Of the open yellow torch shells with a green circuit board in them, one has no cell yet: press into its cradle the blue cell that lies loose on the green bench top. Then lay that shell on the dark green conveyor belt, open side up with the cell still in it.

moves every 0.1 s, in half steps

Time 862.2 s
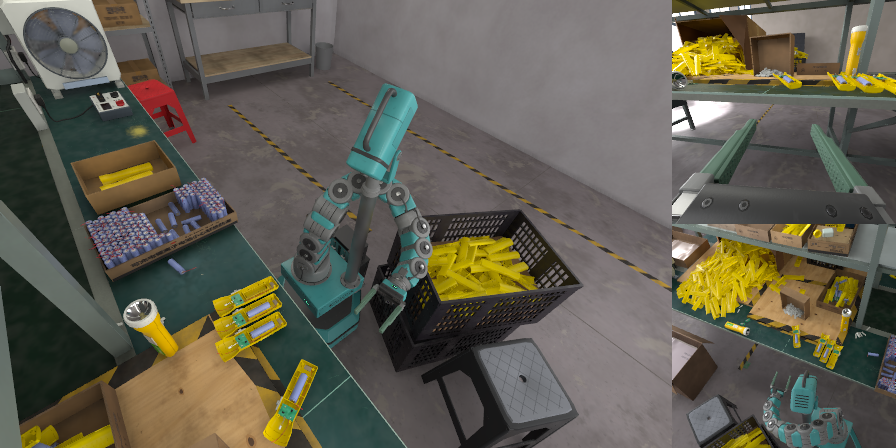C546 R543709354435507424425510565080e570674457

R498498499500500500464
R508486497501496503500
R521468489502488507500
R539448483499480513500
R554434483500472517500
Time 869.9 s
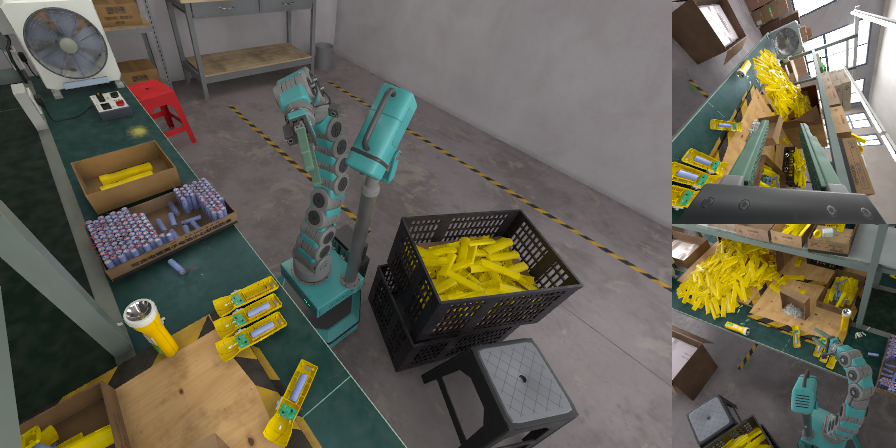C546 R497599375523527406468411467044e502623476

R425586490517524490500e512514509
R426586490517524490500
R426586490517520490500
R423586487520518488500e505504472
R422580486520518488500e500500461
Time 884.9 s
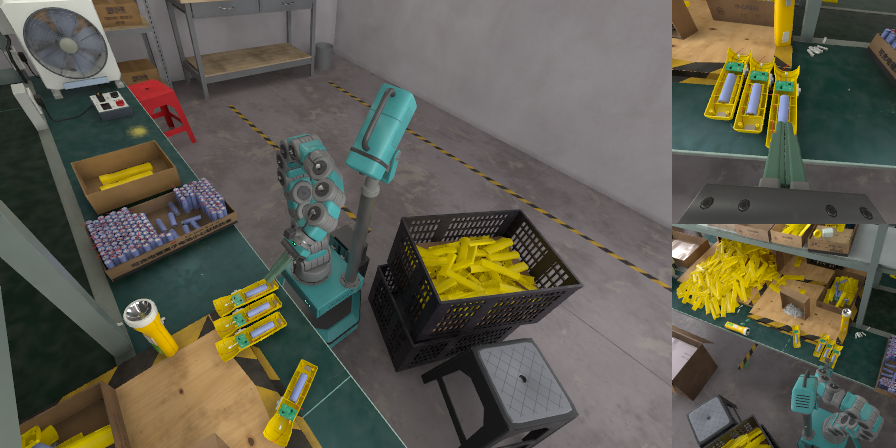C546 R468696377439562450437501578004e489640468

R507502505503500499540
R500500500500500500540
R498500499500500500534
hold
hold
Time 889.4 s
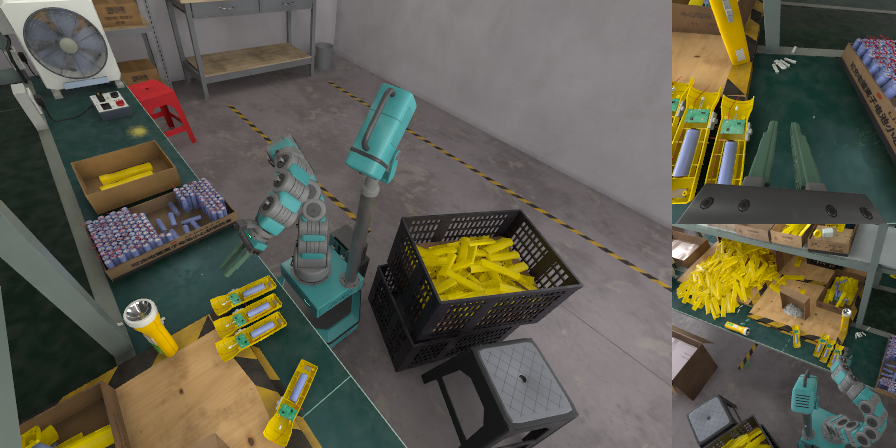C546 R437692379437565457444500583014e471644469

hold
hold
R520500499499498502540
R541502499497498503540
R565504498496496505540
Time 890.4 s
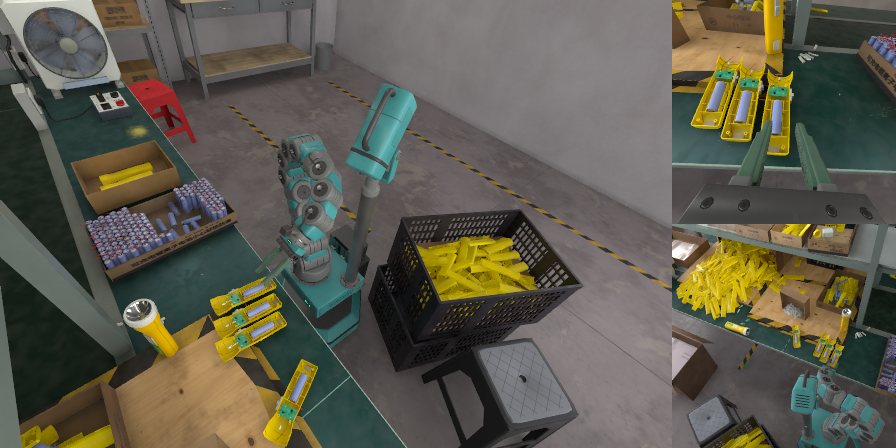C546 R465695378435557449439501579038e489641470

R539512500
R517506500500498500500
hold
R498500499500500500500
hold
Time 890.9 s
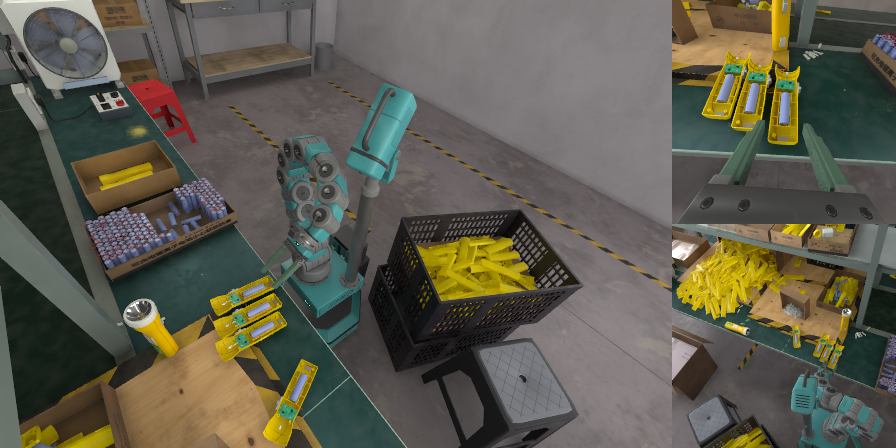C546 R468696378435556448438501578055e493642469

hold
hold
R497506501502500501500
R497514503
R497516501502500501500
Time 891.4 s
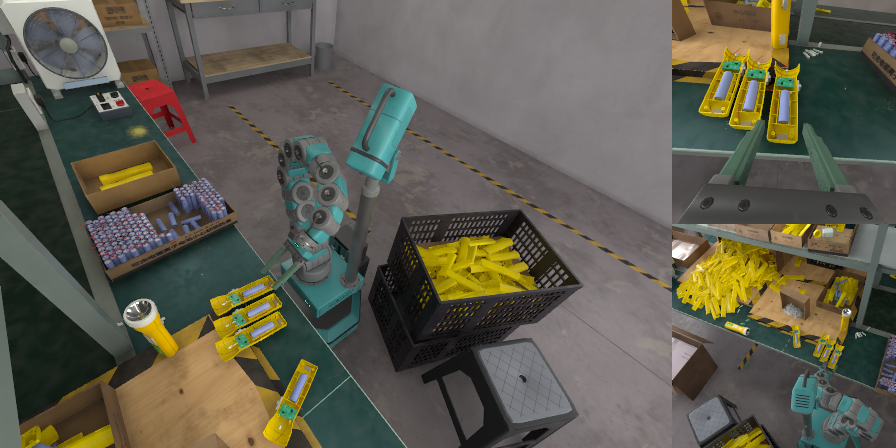C546 R468698378435556449438500579055e493642469

R496516499
R496516499
R498514499
hold
hold
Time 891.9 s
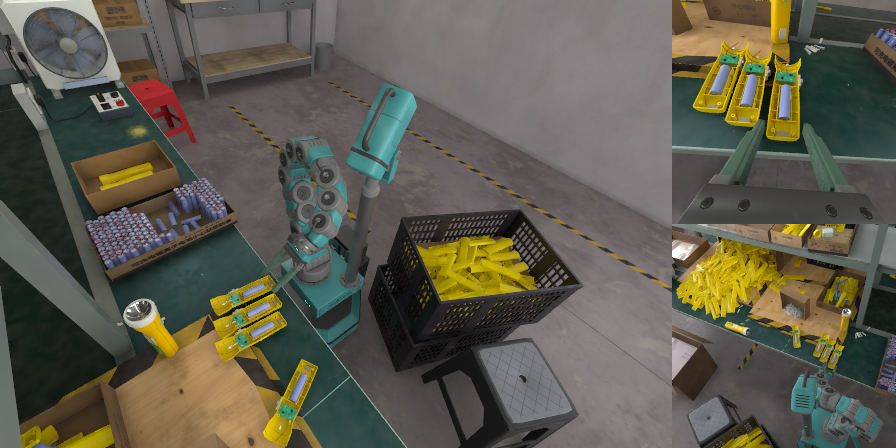C546 R467702378435556449438499579055e494643468

R497500501500500500460
R497500501500500500460
R500500500500500500460
hold
R498500499500500500460
R498500499500500500490
R497500501500500500490
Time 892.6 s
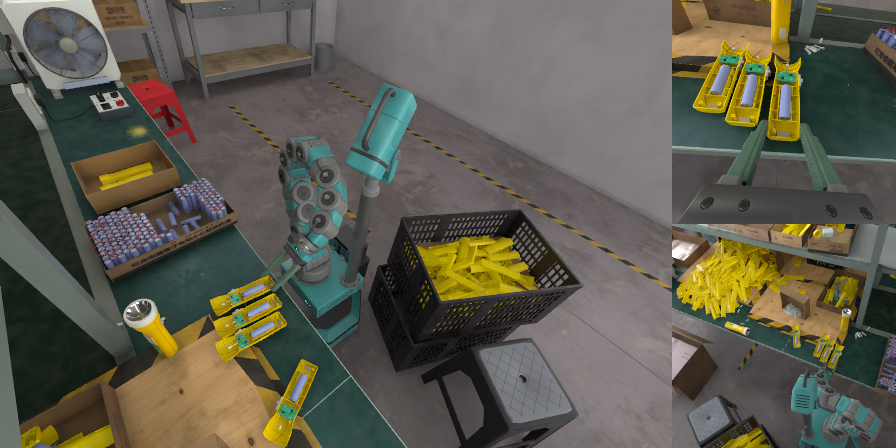C546 R467702378435556449438499579046e495643468

R497500501500500500490
hold
hold
R500500500
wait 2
R497478501e483494500
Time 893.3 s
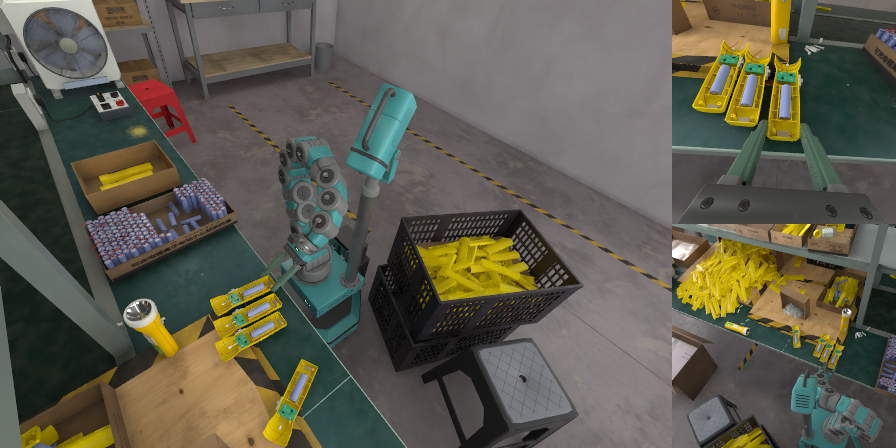C546 R467702378435556449438499579046e495643468

R491458501
R461454502501502498500
R429460504
R418476506500504500500
R418490506498504499500
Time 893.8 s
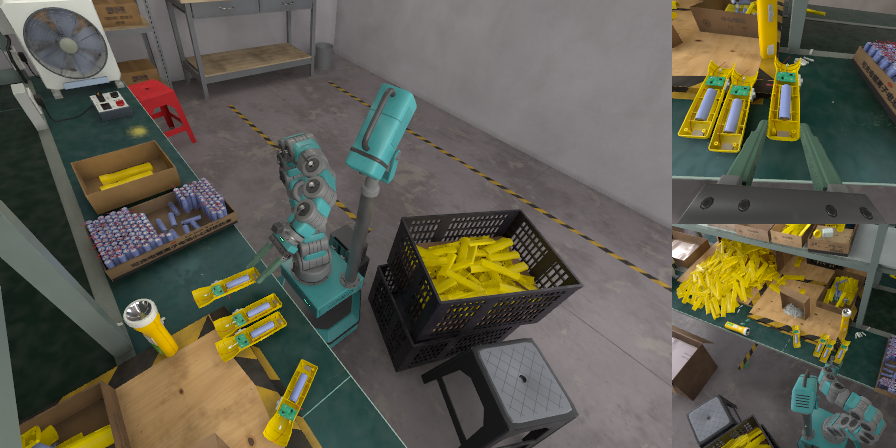C546 R455692379435558451440499580046e484642470

R420496507
R420496507501502498500
R421496505
R417498504500504500500e461522506
R410496505500504500500e462522504
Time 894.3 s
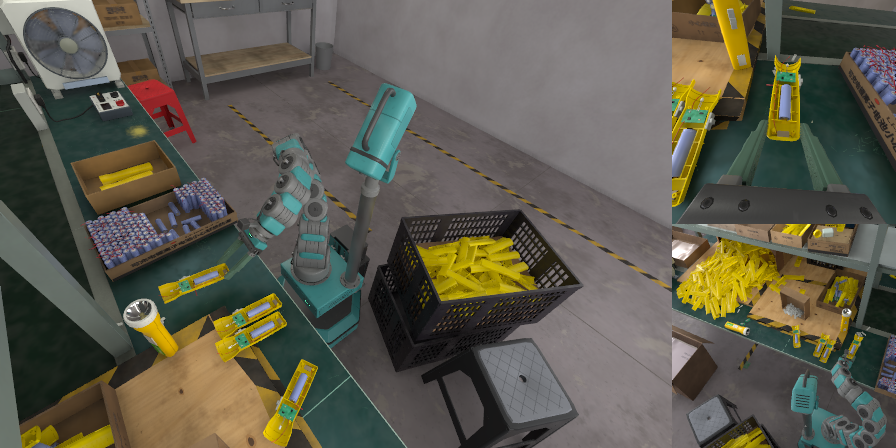C546 R433692380435560453442500581046e473646473

R402494504501504498500e461520502
R396496502501504498500e459518495
R394500495500504500500e458514481
R394498486500504500500e455510474
R395498478500504500500e453504462
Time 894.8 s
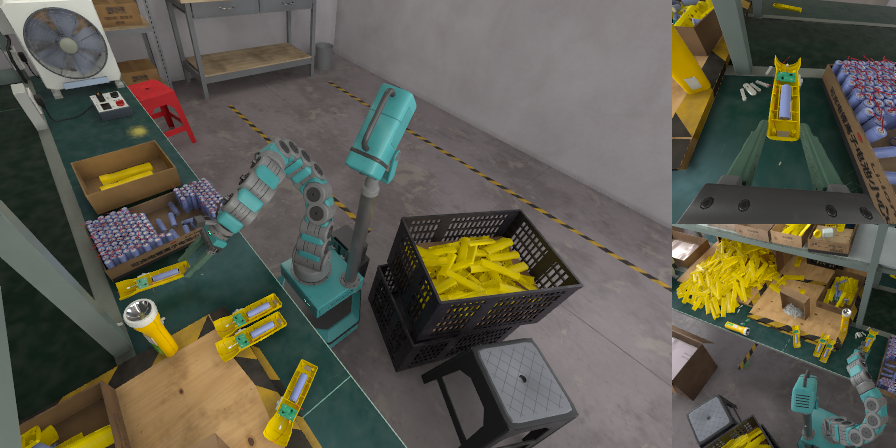C546 R405691380435562456445500583046e461651470

R398500469502504501500e451500449
R401500461500504500500
R406502450500504500500
R411500443500504500500
R413500436500504500500
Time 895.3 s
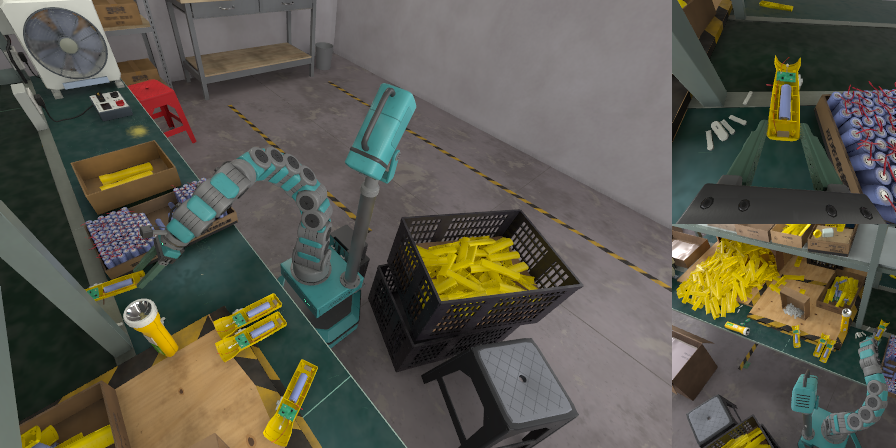C546 R378692369435565460448500585046e447651453

R418500431499504502500
R420500430501504503500
R422504431501504503500
R424512431499504502500
R434518439
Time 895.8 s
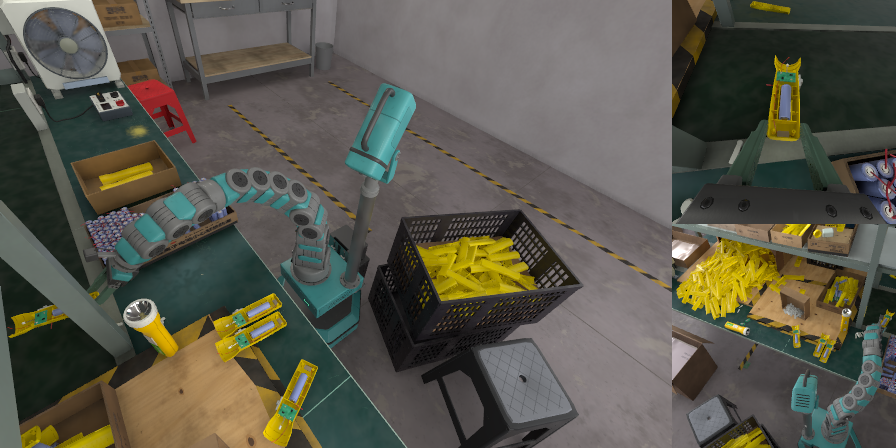C546 R355695352435567463451500587046e437653426

R452522453
R473520470
R491508484499500502500
R500498494
hold
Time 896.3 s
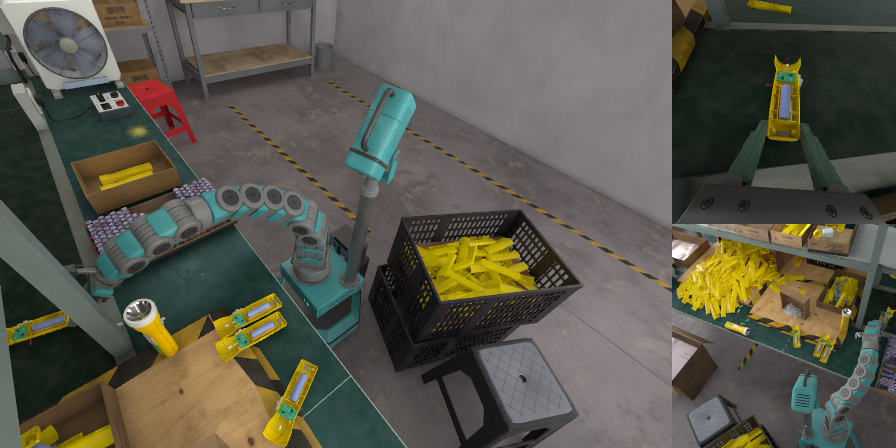C546 R347700345434566464452500588046e434658416

hold
hold
hold
R502498501
R504496501e501508498
Re500506500
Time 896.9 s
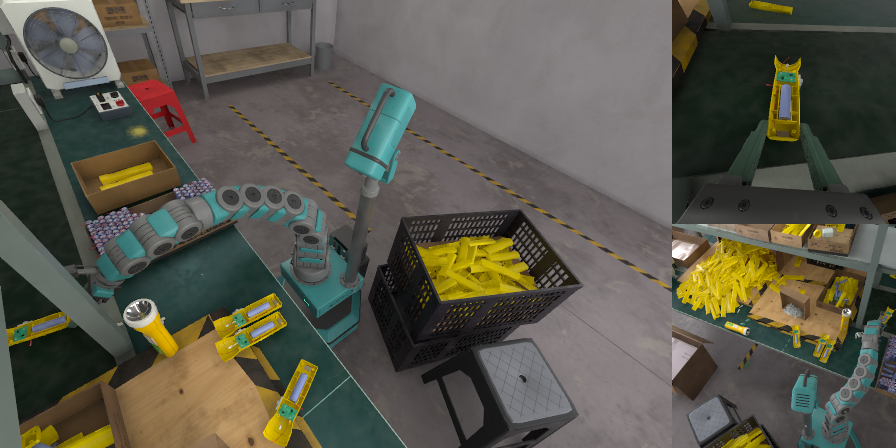C546 R348699344434566463452500587046e434658416

hold
hold
hold
R501508503
R502518501
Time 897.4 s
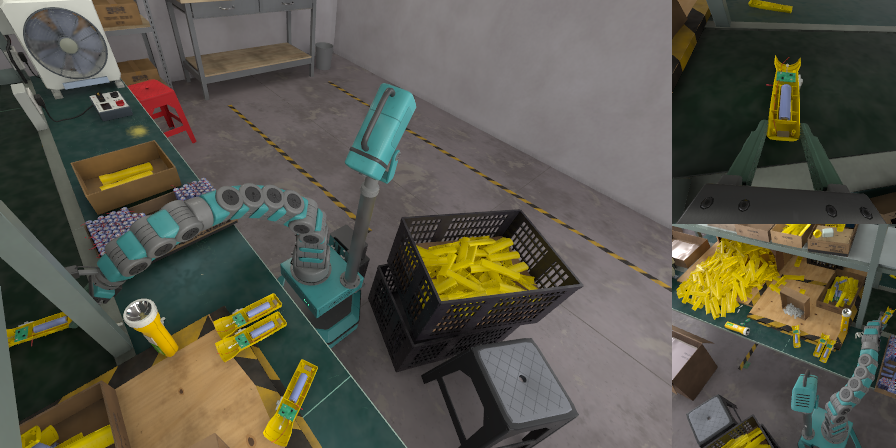C546 R348700345434566464452500588046e434659416

R499518502
R499512502500500500512
hold
R502504501
hold
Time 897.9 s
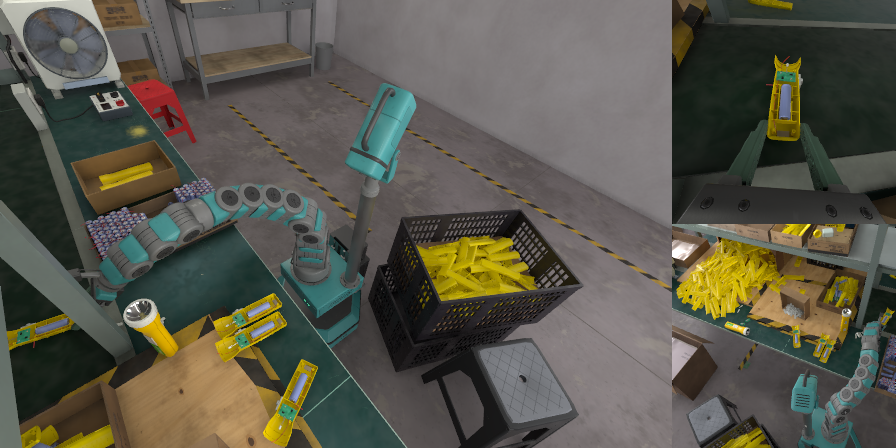C546 R347703345434566464452499588051e433660417

hold
hold
hold
hold
R509486506
R517472511
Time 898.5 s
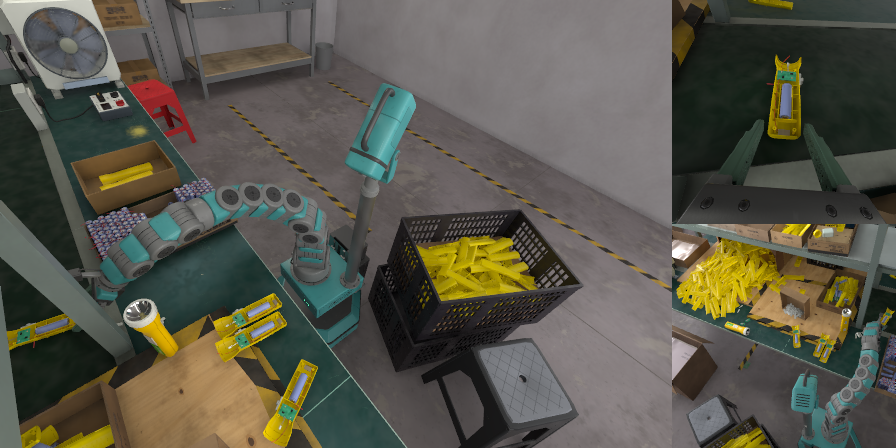C546 R349702345434566464452499588058e433659417

R526456517
R531444521
R532438521
R531438519
R525452514
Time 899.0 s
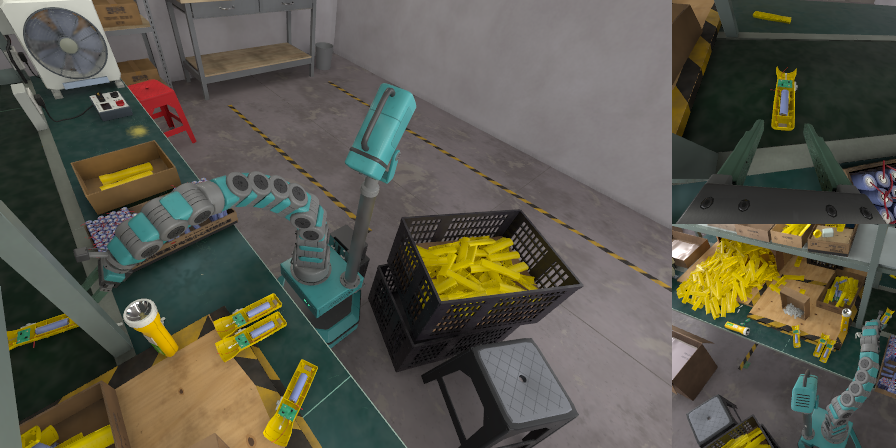C546 R357687350434566464452500588058e439651423

R517466511
R509482506
hold
hold
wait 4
R500498504
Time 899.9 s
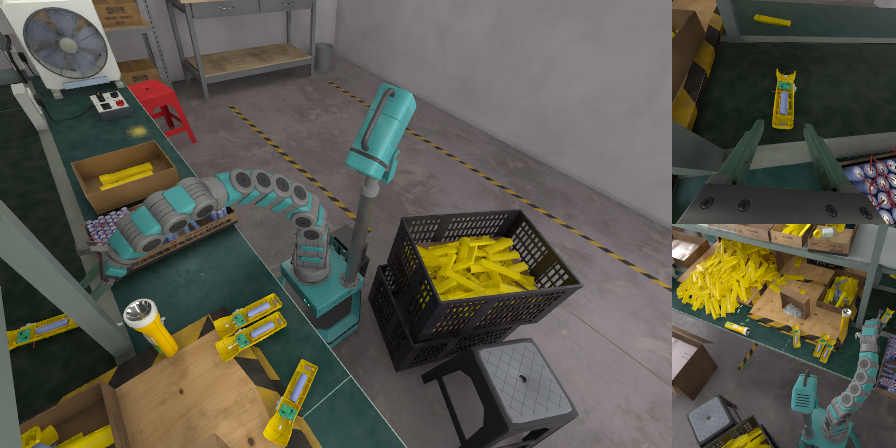C546 R358684350434566464452500588058e441648424

hold
hold
hold
hold
hold
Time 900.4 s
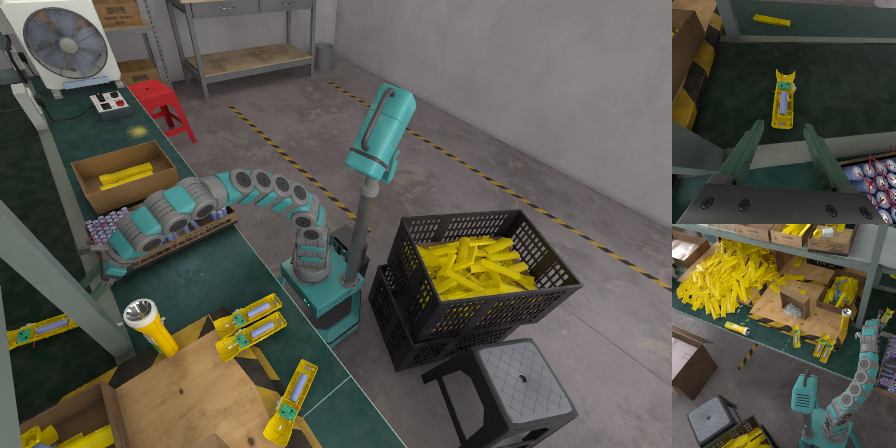C546 R358684351434566464452500588058e441648424

hold
hold
hold
hold
hold
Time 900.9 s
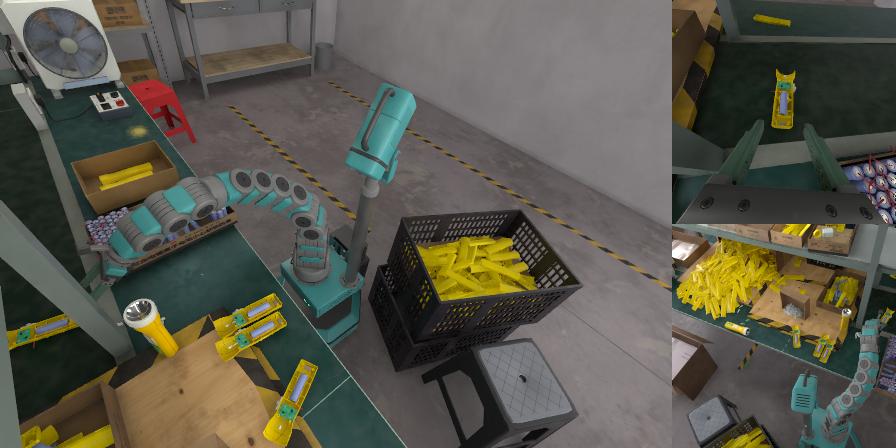C546 R358684351434566464452500588058e441648424

done
